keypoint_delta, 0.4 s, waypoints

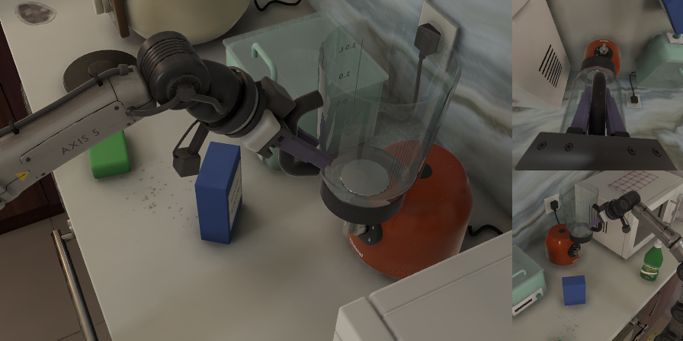R 67 550 515, 61 74 27, -41 0 91, 20. Camera 867, 0 75 66, 100 0 0

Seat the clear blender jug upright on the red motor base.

R569501549494498520510498484
